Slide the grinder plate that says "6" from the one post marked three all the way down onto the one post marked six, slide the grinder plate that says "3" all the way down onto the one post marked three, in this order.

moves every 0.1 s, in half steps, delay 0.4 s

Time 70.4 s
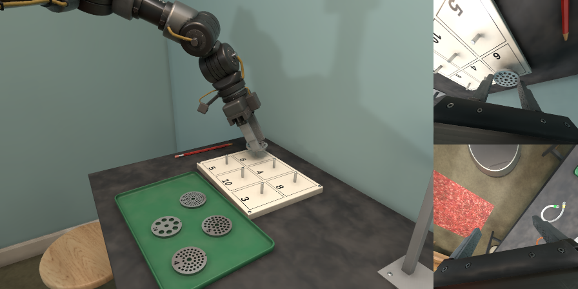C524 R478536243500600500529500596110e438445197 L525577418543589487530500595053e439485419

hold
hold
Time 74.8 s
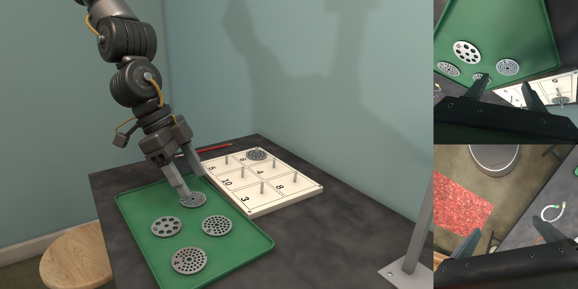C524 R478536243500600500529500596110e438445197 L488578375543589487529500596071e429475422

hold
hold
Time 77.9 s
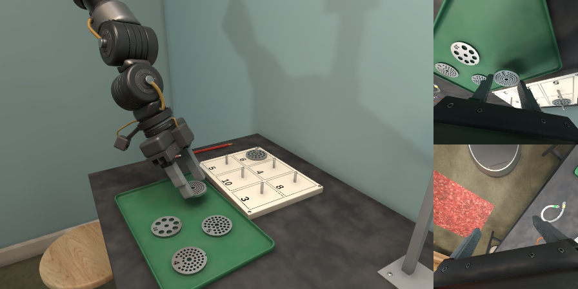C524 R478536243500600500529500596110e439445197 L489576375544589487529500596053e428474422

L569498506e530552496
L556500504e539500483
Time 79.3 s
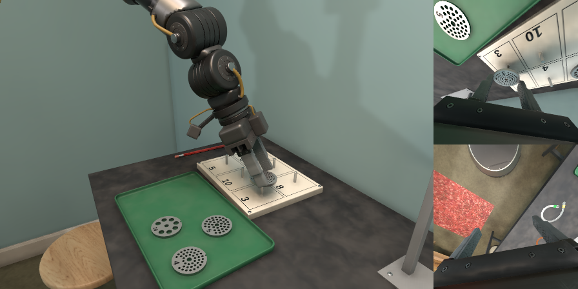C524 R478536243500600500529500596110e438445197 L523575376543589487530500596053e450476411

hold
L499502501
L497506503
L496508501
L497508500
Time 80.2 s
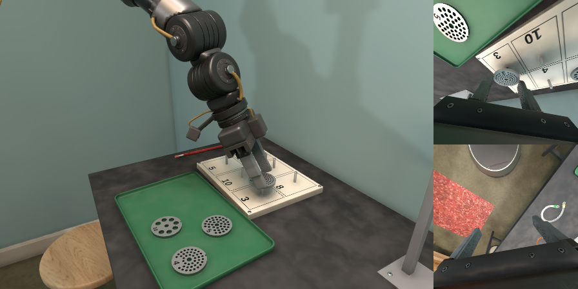C524 R478536243500600500529500596110e438445197 L523576376543589487529500596053e450477412

hold
hold
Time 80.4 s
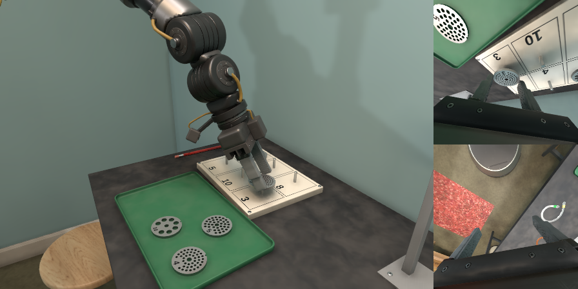C524 R478536243500600500529500596110e438445197 L523577376543589487530500596053e450477411

hold
L500508500
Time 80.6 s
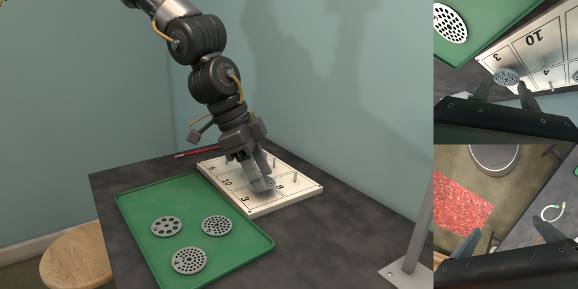C524 R478536243500600500529500596110e438445197 L523578376543589487530500596053e450477411

L500516500
L500520500
L499520499
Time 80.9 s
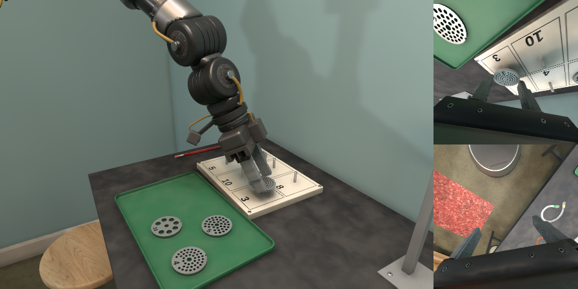C524 R478536243500600500529500596110e438445197 L523578376543589487530500596053e450477411

L499516499
L499510499
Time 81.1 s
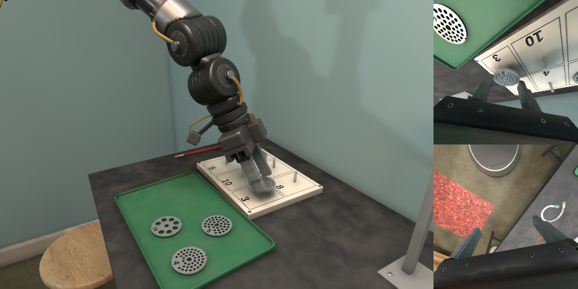C524 R478536243500600500529500596110e438445197 L523579376543589487530500596053e451478411

hold
hold
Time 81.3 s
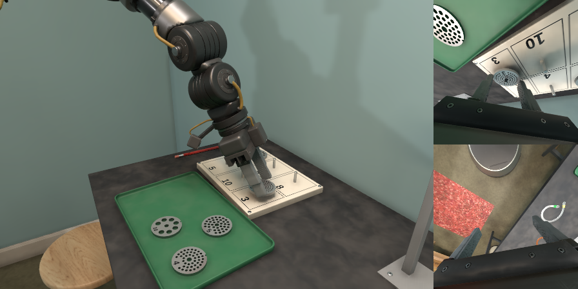C524 R478536243500600500529500596110e438445197 L523582376543589487530500596053e452479410

L500502500500500500515
hold
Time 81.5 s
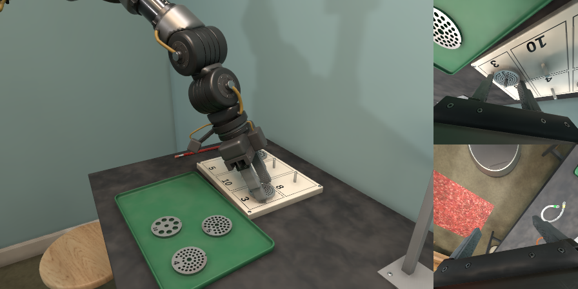C524 R478536243500600500529500596110e438445197 L523583376543589487530500596053e453479410

hold
hold
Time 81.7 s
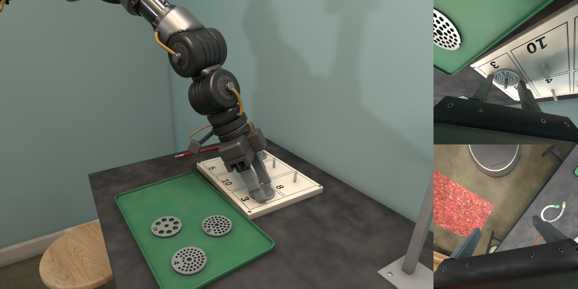C524 R478536243500600500529500596110e438445197 L523583376543589487530500596053e453479410

L500496500
L500484500
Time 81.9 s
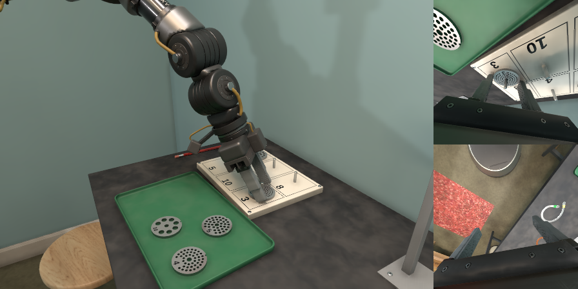C524 R478536243500600500529500596110e438445197 L523583376543589487530500596068e453479410

L499468499500500500505
L494440497
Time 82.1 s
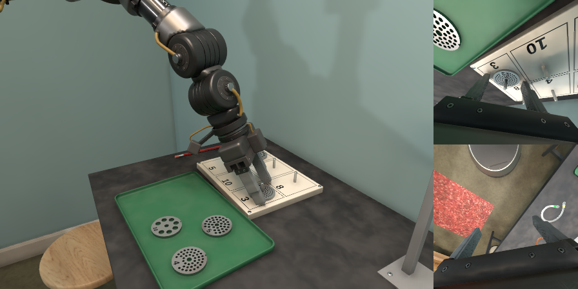C524 R478536243500600500529500596110e438445197 L523583376543589487530500596068e453479410

L487414495500500500516
L466402488
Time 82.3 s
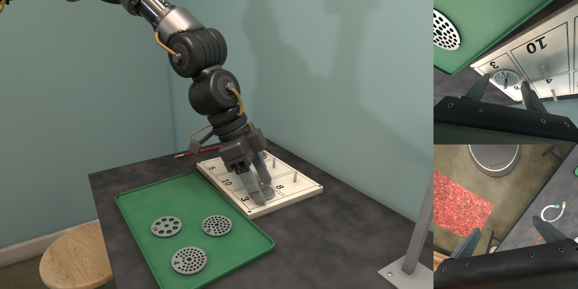C524 R478536243500600500529500596110e438445197 L523582376543589487530500596068e452479410

L445410483500500500519
L438428482
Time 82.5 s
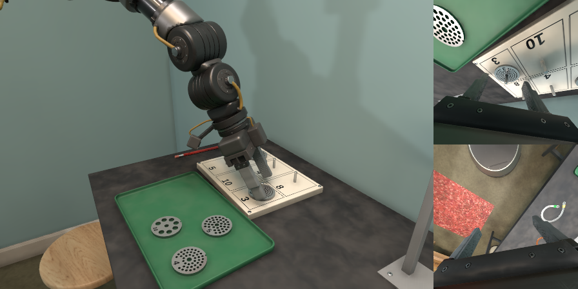C524 R478536243500600500530500596110e438445197 L522577376543589487530500596073e450477412

L442448483501500501508
L456468486501500501500
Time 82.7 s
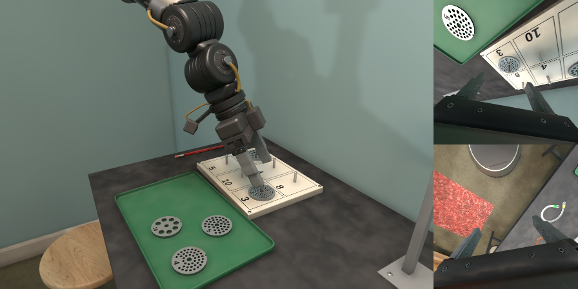C524 R478536243500600500529500596110e438445197 L518565374544589486530500595095e444475415

L473480489
L487492495
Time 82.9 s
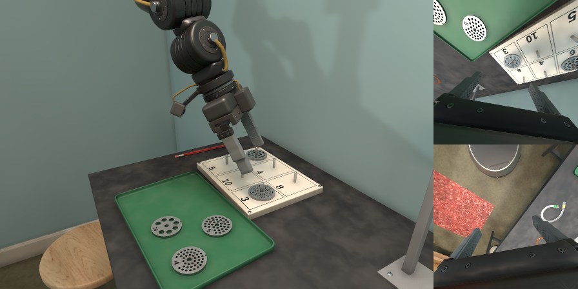C524 R477536243500600500529500596110e438445197 L514559373544589486530500595105e438475418

hold
hold
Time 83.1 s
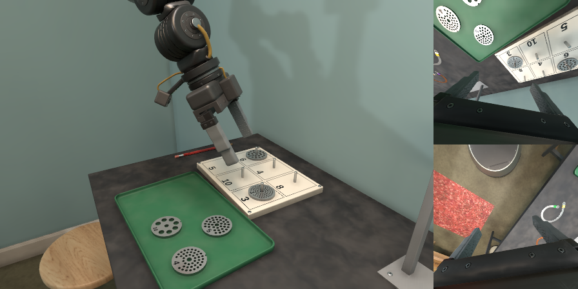C524 R477536243500600500529500596110e438445197 L509555371544589486530500596110e435476420

hold
hold
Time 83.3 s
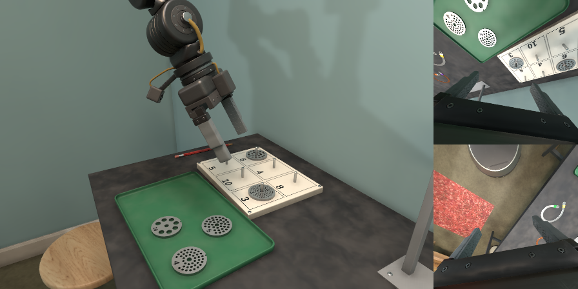C524 R478536243500600500530500596110e438445197 L507554371544589487530500596110e434475420

hold
hold
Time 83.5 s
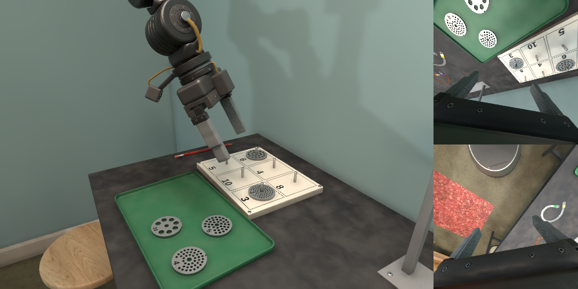C524 R478536243500600500530500596110e438445197 L507555371543589487530500596110e434475420

hold
hold
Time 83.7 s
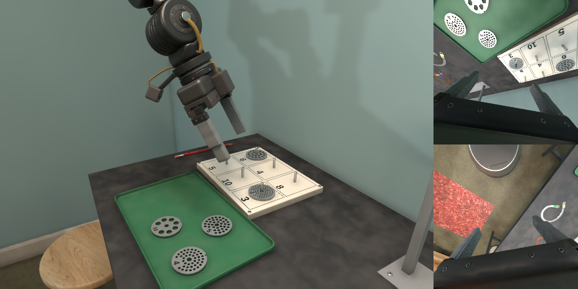C524 R478536243500600500529500596110e438445197 L507555371543589487530500596110e434475420

hold
hold
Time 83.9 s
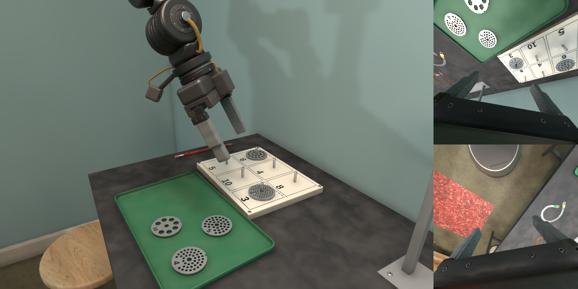C524 R478536243500600500529500596110e438445197 L507555371543589487530500595110e434475420

hold
hold
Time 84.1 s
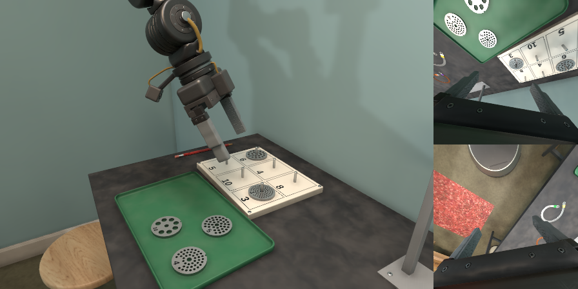C524 R478536243500600500529500596110e438445197 L507555371543589487530500596110e434475420

done
